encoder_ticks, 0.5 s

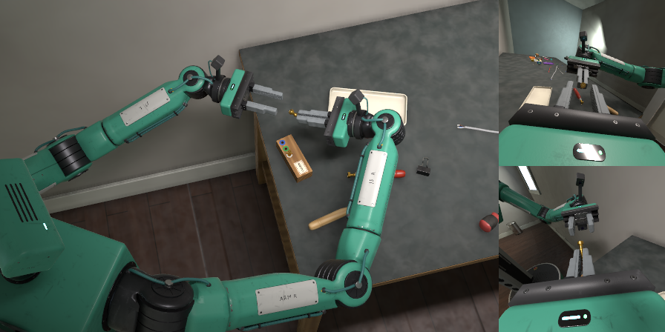R joints 50 50 -35 69 -47 90 -80, 650 -344 179, -2 96 -28, 100 2 0, 5. L joints 50 -8 -44 64 -72 46 -71, 654 -271 196, 1 -100 6, -100 -1 1, 35. Torso joints 584. Camera -119 -528 1560, 39 17 -90, 35 -94 -3
2618,2620,1646,2833,1511,3072,1141,5,2618,1962,1553,2777,1231,2570,1241,35,584

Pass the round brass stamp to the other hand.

2618,2620,1646,2833,1511,3072,1141,0,2633,1929,1534,2736,1217,2555,1239,30,584
